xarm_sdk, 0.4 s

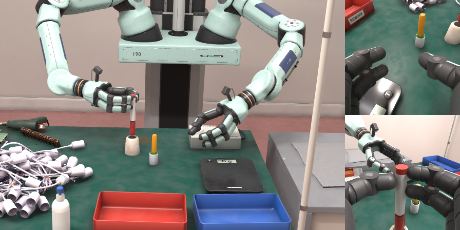R 771 -177 178, 45 89 -7, 89 -45 0, 11, tips 0 -19 158, 15 15 159, -15 15 160. L 842 34 99, 41 -78 -47, -89 -46 0, 48, tips 0 36 177, 15 -35 178, -15 -35 178. Camera 2502 -143 786, -93 5 -35, 4 100 4
right.set_servo_cartesian([771.3, -177.0, 177.6, -179.2, -86.0, 62.5])
right.set_gripper_position(61)
right.move_thumb(0.0, -18.9, 158.2)
right.move_index(15.2, 14.6, 159.3)
right.move_middle(-15.2, 14.6, 159.9)
left.set_servo_cartesian([841.7, 33.9, 99.4, 179.8, -62.0, -62.4])
left.set_gripper_position(270)
left.move_thumb(0.0, 36.2, 176.8)
left.move_index(15.2, -34.7, 178.3)
left.move_middle(-15.2, -34.6, 178.1)

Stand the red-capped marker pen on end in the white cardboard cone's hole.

right.set_servo_cartesian([771.4, -176.9, 160.4, -171.9, -86.2, 55.3])
right.set_gripper_position(0)
right.move_thumb(0.0, -13.7, 155.3)
right.move_index(15.2, 11.4, 157.6)
right.move_middle(-15.2, 8.7, 156.9)
left.set_gripper_position(269)
left.move_thumb(0.0, 36.3, 176.8)
left.move_index(15.2, -34.5, 178.2)
left.move_middle(-15.2, -35.1, 178.0)
